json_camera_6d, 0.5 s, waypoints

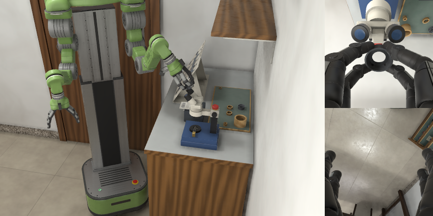R -516 70 1802, 1 84 54, 96 -17 24, 126, tips 18 -74 147, 18 74 147, -18 74 147, -18 -74 147. L 131 -114 1706, 59 74 33, 22 -54 81, 11, tips 19 13 146, 18 -14 145, -18 -14 145, -18 15 145. Base. Camera 1155, -1 -84 -54
{"right": {"position": [-0.516, 0.070, 1.802], "rotation": [-0.294, -0.517, 0.804, 0.956, -0.167, 0.242], "gripper": 0.126, "thumb": [0.018, -0.074, 0.147], "index": [0.018, 0.074, 0.147], "middle": [-0.018, 0.074, 0.147], "ring": [-0.018, -0.074, 0.147]}, "left": {"position": [0.131, -0.114, 1.706], "rotation": [-0.776, 0.406, 0.484, 0.223, -0.541, 0.811], "gripper": 0.011, "thumb": [0.019, 0.013, 0.146], "index": [0.018, -0.014, 0.145], "middle": [-0.018, -0.014, 0.145], "ring": [-0.018, 0.015, 0.145]}, "base": [0.000, 0.000, 0.000]}

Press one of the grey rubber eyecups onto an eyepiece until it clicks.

{"right": {"position": [-0.516, 0.071, 1.802], "rotation": [-0.294, -0.517, 0.804, 0.956, -0.168, 0.241], "gripper": 0.126, "thumb": [0.018, -0.074, 0.147], "index": [0.018, 0.074, 0.147], "middle": [-0.018, 0.074, 0.147], "ring": [-0.018, -0.074, 0.147]}, "left": {"position": [0.102, -0.080, 1.695], "rotation": [-0.742, 0.457, 0.490, 0.214, -0.531, 0.820], "gripper": 0.000, "thumb": [0.018, -0.001, 0.140], "index": [0.018, 0.007, 0.136], "middle": [-0.018, 0.006, 0.135], "ring": [-0.018, -0.006, 0.136]}, "base": [0.000, 0.000, 0.000]}
